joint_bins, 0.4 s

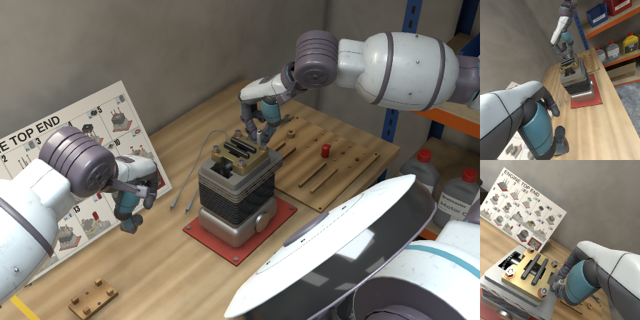R joints 11 102 41 124 85 -68 40, 636 -383 1041, 0 0 -100, 100 8 0, 0, tips 17 46 152, 26 70 155, 9 56 87. L joints 133 39 -76 119 90 -69 23, 617 -44 1047, 1 0 -100, -49 87 0, 12, tips 24 -35 134, 26 -81 136, 9 -54 93. Torso joints 290. Base. Camera -30 322 1786, 55 -53 -65, -70 -71 -1

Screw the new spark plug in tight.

128 128 128 128 128 128 128 10 127 117 130 126 138 130 128 128 128 128 128 128 128 128 128 128 26 128 128 128 128 128 128 128 128 128 128 128 128 128
